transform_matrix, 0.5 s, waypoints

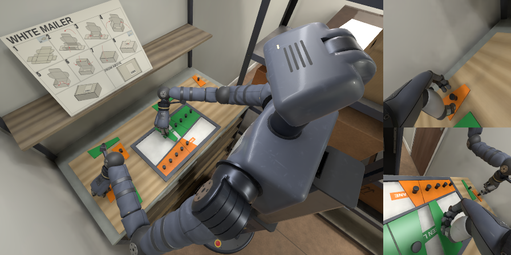R 519 -16 61, -1 0 -100, -50 86 0, 7, tips 15 35 124, 23 55 125, 6 57 125, -10 43 56, -22 42 51. L 523 393 57, 0 0 -100, -25 -97 0, 35, tips 15 -22 124, 24 -72 126, 6 -72 126, -9 -40 66, -21 -39 60. Base. Camera 82 324 889, 34 -45 -83, -78 -62 1
right matrix: -0.864 -0.503 -0.006 0.519 -0.503 0.864 -0.001 -0.016 0.006 0.003 -1.000 0.061; gripper: 0.007; thumb: 0.015 0.035 0.124; index: 0.023 0.055 0.125; middle: 0.006 0.057 0.125; ring: -0.010 0.043 0.056; little: -0.022 0.042 0.051
left matrix: 0.967 -0.254 0.001 0.523 -0.254 -0.967 0.000 0.393 0.001 0.000 -1.000 0.057; gripper: 0.035; thumb: 0.015 -0.022 0.124; index: 0.024 -0.072 0.126; middle: 0.006 -0.072 0.126; ring: -0.009 -0.040 0.066; little: -0.021 -0.039 0.060
base: 0.000 0.000 0.000

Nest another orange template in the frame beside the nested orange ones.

right matrix: -0.882 -0.471 0.002 0.519 -0.471 0.882 0.000 -0.015 -0.001 -0.001 -1.000 0.054; gripper: 0.000; thumb: 0.016 0.047 0.120; index: 0.022 0.049 0.123; middle: 0.006 0.052 0.122; ring: -0.011 0.043 0.055
left matrix: 0.967 -0.254 0.001 0.523 -0.254 -0.967 0.000 0.394 0.001 -0.001 -1.000 0.046; gripper: 0.025; thumb: 0.015 -0.027 0.124; index: 0.024 -0.066 0.126; middle: 0.006 -0.067 0.126; little: -0.022 -0.040 0.059
